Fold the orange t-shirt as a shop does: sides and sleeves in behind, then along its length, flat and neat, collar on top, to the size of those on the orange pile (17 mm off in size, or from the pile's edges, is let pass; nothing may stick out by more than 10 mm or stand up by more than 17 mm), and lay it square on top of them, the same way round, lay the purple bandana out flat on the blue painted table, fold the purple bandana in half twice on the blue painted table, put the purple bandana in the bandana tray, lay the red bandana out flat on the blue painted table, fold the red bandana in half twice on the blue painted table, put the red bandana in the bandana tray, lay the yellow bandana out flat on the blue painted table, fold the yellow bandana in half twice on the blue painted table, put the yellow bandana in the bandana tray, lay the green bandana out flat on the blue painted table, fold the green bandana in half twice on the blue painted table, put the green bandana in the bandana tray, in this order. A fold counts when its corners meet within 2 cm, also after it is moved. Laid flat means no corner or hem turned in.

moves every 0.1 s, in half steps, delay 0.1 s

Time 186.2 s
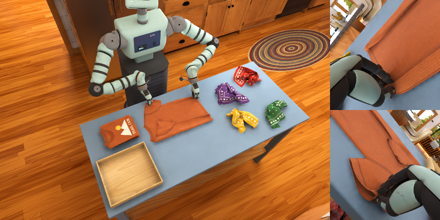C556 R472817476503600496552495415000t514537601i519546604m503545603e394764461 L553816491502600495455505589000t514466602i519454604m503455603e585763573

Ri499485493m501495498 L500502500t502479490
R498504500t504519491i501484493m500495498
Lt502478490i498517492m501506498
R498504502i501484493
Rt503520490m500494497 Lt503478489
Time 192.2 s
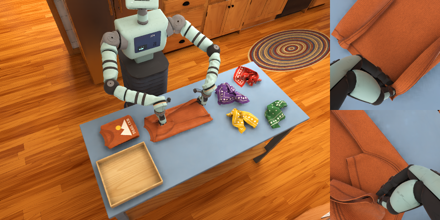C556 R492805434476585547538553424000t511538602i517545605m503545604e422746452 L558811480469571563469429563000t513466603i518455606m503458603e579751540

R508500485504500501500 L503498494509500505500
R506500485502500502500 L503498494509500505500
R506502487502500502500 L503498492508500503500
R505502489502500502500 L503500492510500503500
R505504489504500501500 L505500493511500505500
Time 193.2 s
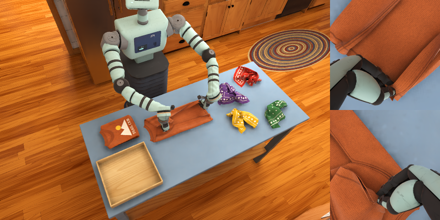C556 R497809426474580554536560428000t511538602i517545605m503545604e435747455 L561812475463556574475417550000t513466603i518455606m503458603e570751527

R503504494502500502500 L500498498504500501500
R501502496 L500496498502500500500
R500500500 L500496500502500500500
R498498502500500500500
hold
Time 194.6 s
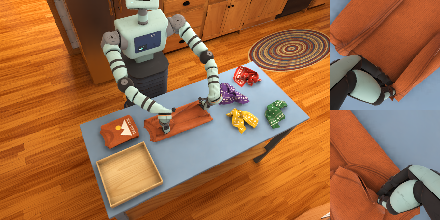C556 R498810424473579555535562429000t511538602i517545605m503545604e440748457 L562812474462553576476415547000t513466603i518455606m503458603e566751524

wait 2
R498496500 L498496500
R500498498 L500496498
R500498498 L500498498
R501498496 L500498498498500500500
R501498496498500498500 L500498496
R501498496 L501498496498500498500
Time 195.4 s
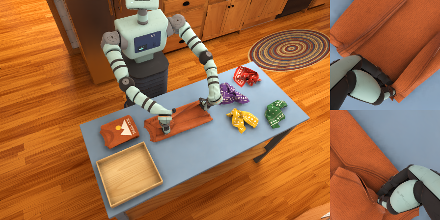C556 R498811422473579555535562430000t511538602i517545605m503545604e443747459 L562812473462553576476415547000t513466603i518455606m503458603e564751522

R500500496498500498500 L500496496496500499500
R500498498496498499500 L500496498496500499500
R500498498t505520490 L502496498t503475488m501506497
R500496498498500498500t504512494i499490495m501497498 L500496498496500499500t502483492i499512494m501502499
R500496498498500498500t502497500i500501499m501504500 L500494500496500497500t500498498i500499498m500493501
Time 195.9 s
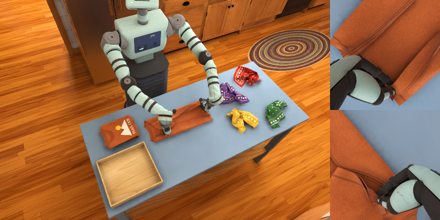C556 R499811420473580553536559428000t511538602i517545605m503545604e445747459 L563812471462555574476417549000t513466603i518455606m503458603e563750521

R498496500496500499500t502486502i501510500m500510501 L500494502496500497500t499510501i500490500m500488502
R498494502496500499500t502484503i501511501m500510501 L498494502494500497500t499512502i500490500m500487502
R498494502496500497500t502485503i501510501 L498494500492500497500t499513502i500490500m500489501
R498496502496500497500t500493501i500504500m500503500 L498494500491500495500t500506501i500496500m500496500
R498496500494500497500t500498500i500501500 L498494502491500495500i500499500
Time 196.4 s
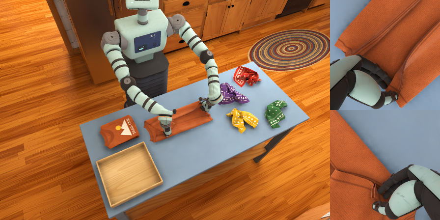C556 R500811419475583550537556426018t513525604i518555605m503555605e444747459 L563812470464561571473420554018t513476605i518445605m504445605e566750524

R498494500494500497500t500501500i500499500 L500494502489500495500t500499500m500501500
R498494500494500497500 L500494500489500495500i500501500
R498496500494500497500 L500494500489500495500
R498496500494502497500 L498496500487500494500
R500496500491500495500 L500496500487500494500
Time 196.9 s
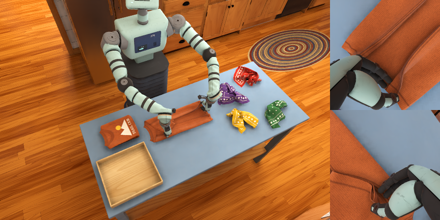C556 R500811418477586545539551423020t513523605i518556605m503556605e440747457 L564812469468569565470427562020t513477605i518444605m504444605e571750529

R500496498491500495500 L498494500485500494500
R500496498489500495500 L498494502483500492500
R500496498489500493500 L498496502483500490500
R500496498487500494500 L500496500481500490500
R500496496487500494500 L500494500479500491500
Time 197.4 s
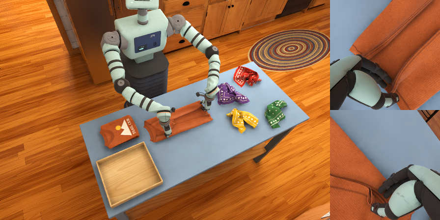C556 R501811417481591537541542419020t513523605i518556605m503556605e435748455 L564812469474580554464440572020t513477605i518444605m504444605e576750535

R500496498487500492500 L498496502479500491500
R500496498487500492500 L498496502479500491500
R500496498487500494500 L498496502478500489500
R500496498485500494500 L498496500480500488500
R500496498485500492500 L500498500481500490500
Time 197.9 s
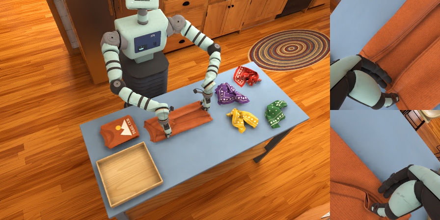C556 R502811415487596525543528414020t513523605i518555605m503556605e429749454 L565812468482592536460460582020t513477605i518444605m504444605e581751543

R500498496485500492500e488498498 L500498500479498491500
R500500498485500492500 L500500500478498489500
R500500498483500492500 L500500500476500489500
R500502498483500490500 L500502502474500487500
R502504498483500490500 L498504502474500487500
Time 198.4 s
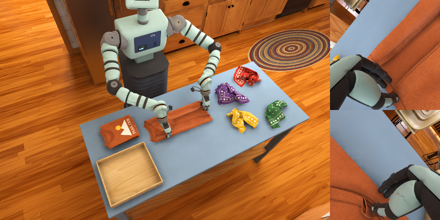C556 R503811413495599510545512411020t513523605i518555605m503556605e425749453 L565812467492598516456482588020t513477605i518444605m504444605e583754550

R502506498481500490500 L498504500476500489500
R500506498483500492500 L498504500478500489500
R498504498487500492500 L498502500483500490500
R498502498489500493500 L500502500487500494500
R498500500494500497500 L498500500491500495500
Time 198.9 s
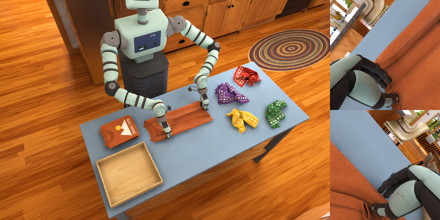C556 R503813412503600495545494411020t513523605i518555605m503556605e421753454 L566814466502600495455505589020t513477605i518444605m504444605e583759557

R500498502496500499500 L498498500
R500496502 L500498500498500500500
R498490500500500500500 L500492502
R498484500502500502500 L500486502502500502500
R496474502504500503500 L498478500504500501500
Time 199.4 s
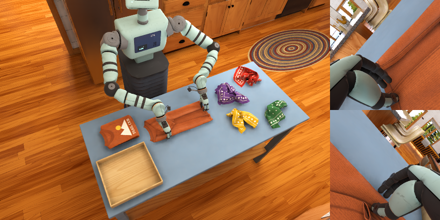C556 R504813412505599491545490411020t513523605i518555605m503556605e420753454 L566814465504599491455510589020t513477605i518444605m504444605e583760558

R497466504506500503500 L500470500506500501500
R497462504506500503500 L500464500506500503500
R499458504506500503500 L500462500506500503500
R498458502506500503500 L500462500506500503500
R496464502506500503500e505474493 L500468500506500503500
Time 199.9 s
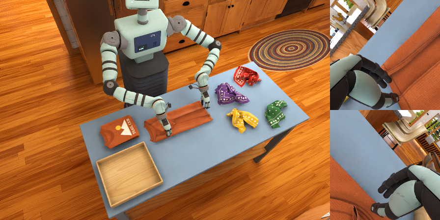C556 R503805412502600496545496411020t513523605i518555605m503556605e420748452 L566807465502600496455504589020t513477605i518444605m504444605e585755556

R498472502506500501500 L500474500504500503500
R498480502 L500482500504500501500
L498490500
hold
L498496502
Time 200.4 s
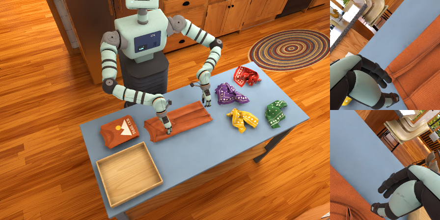C556 R503799412500600500545500411020t513523605i518555605m503556605e420744451 L567801465500600500455500589020t513477605i518444605m504444605e586752555

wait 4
L498498500
hold
hold
hold
R497498506t500505500i500495500m500496500
R496500513
R492502519500502502500t500505500i500495500m500496500
R489506526t500505500i500494500m500496500
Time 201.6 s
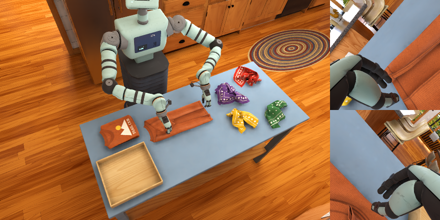C556 R503799414500600500545500411014t513526605i518552605m503554605e419744451 L567801465500600500455500589020t513477605i518444605m504444605e586752555

R488508532500500500500t500505500i500495500m500496500
R486508534t500505500i500494500m500496500
R486510534t500505500i500494500m500496500
R488512530t500505500m500496501
R491512523m500495500
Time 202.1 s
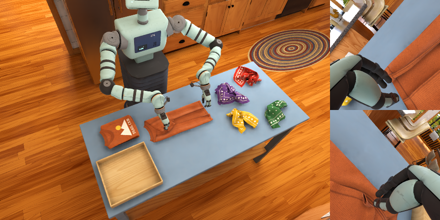C556 R500802422500600500545500410001t513533605i518545606m503548605e416746451 L566801465500600500455500589020t513477605i518444605m504444605e586752555

R492512519m500495500
R494514513t500506498i499495498m500498499
R497518508t501512496i499492497m500498498
R497520504t501513495i499491496m500498498
R497520504t501508497i499494498m500499499
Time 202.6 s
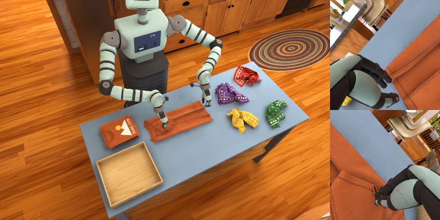C556 R498807426500600500545501410000t512536605i518543606m503543605e414749452 L566801465500600500455500589020t513477605i518444605m504444605e586752555

R499516504t501504499i499496499m500500501
R498512502
R498506498t501503499i500496499
R500500496t501503499i500498499
R503498492t501505498i500495498m500499499
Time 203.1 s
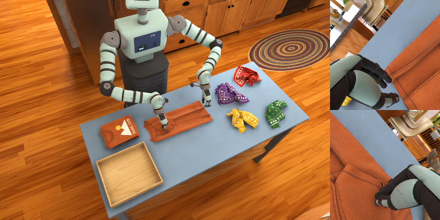C556 R498812426499600500545501410000t512536605i518542606m503543605e414752453 L566801465500600500455500589020t513477605i518444605m504444605e586752555

R506498487t502515494i498488495m500496498
R508498483t504524488i497482491m501493496
R508498481t505528485i497479489m501492495
R508498481
R508498481t505525487e518494498
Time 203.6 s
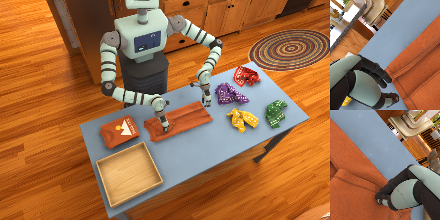C556 R500812422499600501545501410000t511540603i518540605m504543605e417752453 L567801465500600500455500589020t513477605i518444605m504444605e586752555

R506498481t505523487m500492496 Le501494496
R504498483i497484491
R504500485
R504502487
R505502489
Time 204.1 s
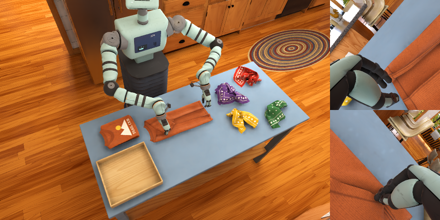C556 R502813416499600501545501410000t510542602i518538604m502543605e420751453 L566801465500600500455500589020t513477605i518444605m504444605e586751554

R503502490t506523488i497484491
R501502492
R499500494
R500498498
hold
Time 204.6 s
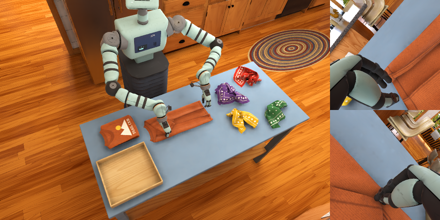C556 R503814413500600501545501410000t510543603i518538604m502543605e423751454 L567801465500600500455500589020t513477605i518444605m504444605e586751554

R499490504t504512493i499493496m501497497
R501482506t503491500i500509501m500508500
R503470510t502476502i501521502m501512500
R505460511t501477503m500512501
R506454513t502479503i500515501m501512501
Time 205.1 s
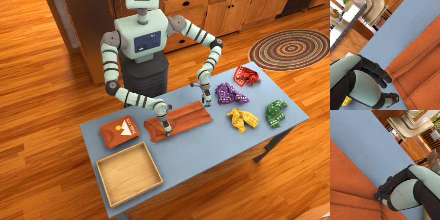C556 R504811414500600500545501411000t511539602i519543604m502549604e423750453 L566801465500600500455500589020t513477605i518444605m504444605e586751554

R506450515i498508500
R506452513
R505458511t500498500
R503466510
R501478508
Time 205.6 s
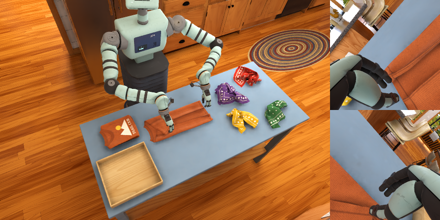C556 R506799417500600500545500410029t513519605i518560606m503560605e422745452 L567801465500600500455500589020t513477605i518444605m504444605e586751554

R500488504
hold
hold
hold
B501504497
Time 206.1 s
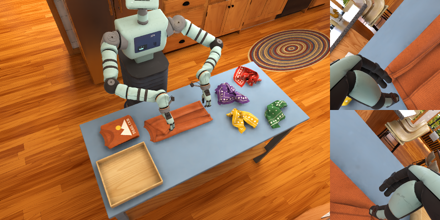C556 R507796418500600501545501410030t513518605i518560606m503560605e423743451 L567801465500600500455500589020t513477605i518444605m504444605e586751554

B504515490
B507530481
B511543473
R513496506498500502500 B513550469
B513550469
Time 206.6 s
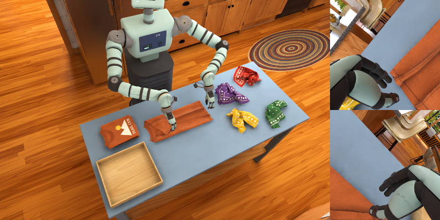C556 R511796418500600500538500408030t513518605i518560606m503560605e429743456 L574801461500600500461500592020t513477605i518444605m504444605e597751550

B511543473
B508531480
B504515489
hold
R490496503
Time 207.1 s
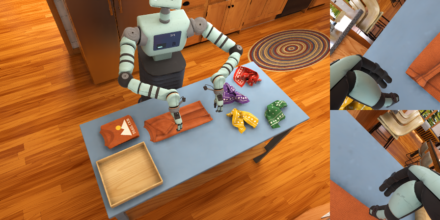C556 R519796418499600500531500405030t513518605i518560606m503560605e438743463 L585802456499600500468499595020t513477605i518444605m504444605e616751541

hold
hold
hold
hold
hold
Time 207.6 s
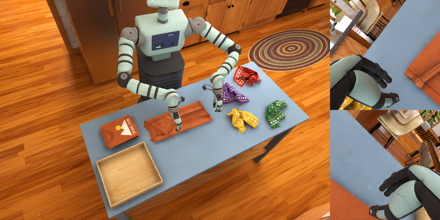C556 R518796418499600500531500405030t513518605i518560606m503560605e439743463 L584802456500600500468499595020t513477605i518444605m504444605e615751542

hold
hold
R499496506500498500500 L498496502500502500500t500501500i500499500m500499500
R502496514500494500500t500496500i500504500m500504500 L500498500500504500500t500506500i500494500m500494500
R503496522500488500500 L498498500500508500500t500509500i500492500m500492500
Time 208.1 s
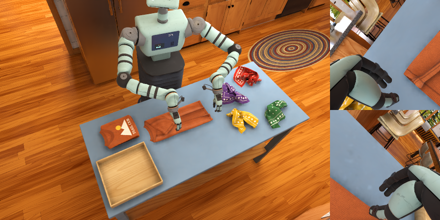C556 R518796419499600500533500405030t513518605i518561606m503560605e439743463 L584801456500600500469499595021t513477605i518444605m504444605e616751542

R502494530500484498500 L496496500498512500500
R503494538500480498500 L496496499498514500500
R503494542500476500500 L494496497500518500500
R504494548500474500500 L494496497500522500500
R506494552500472498500 L496496497498524500500
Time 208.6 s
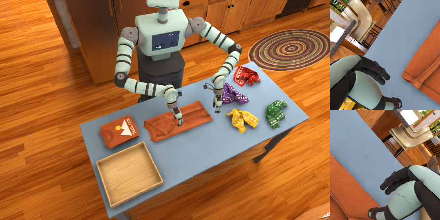C556 R519796428500600499550500413037t513515605i518564606m503564605e435744463 L583801455500600500483500599037t512486605i518436605m504436605e616750543

R509492553500468498500 L496496497498526500500
R511492557500466498500 L494496497500528500500
R513494557500466498500 L493496495498530500500
R513494553500466498500 L491498495498532500500
R514494551500466498500 L491498495500532500500
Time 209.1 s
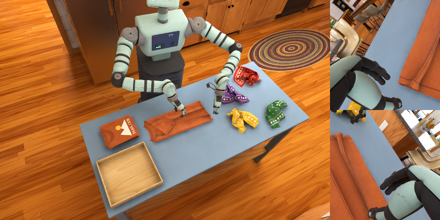C556 R523794443502600499574498433037t513515605i518564606m503564605e430744464 L581801453499600499510501599037t512486605i518436605m504436605e617749543

R516494548500468498500 L493496495500534500500
R519496542500470500500 L493496495498534500500
R521496536500470500500 L491496493498534500500
R522498534500470498500 L491496493498536500500
R526498531500470498500 L491496495498536502500
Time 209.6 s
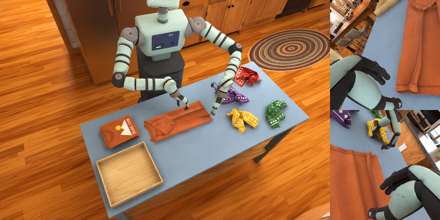C556 R528794454503600498591497458037t513515605i518564606m503564605e431744464 L580801451499600498541502591037t512486605i518436605m504436605e616748541

R530500531500470500500 L491498495498534500500
R534502532500468500500 L491498495500532500500
R536504532500466500500 L491496495500530500500
R538504534500464500500 L491496495498530500500
R538506534500466500500 L491496495498526500500
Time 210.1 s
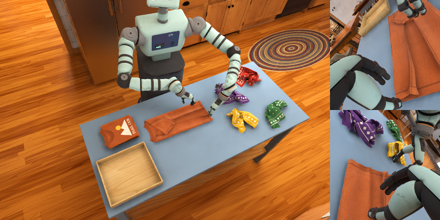C556 R538795463503600499599497488037t513515605i518564606m503564605e439745463 L578801449497600498567503574037t512486605i518436605m504436605e613750537

R538506534502466498500 L491498495500524500500
R538506532500466498500 L491496495500522498500
R536508530500468500500 L492496497498520498500
R534510528500472500500 L492496499498516500500
R531510526500476500500 L494496499500512500500
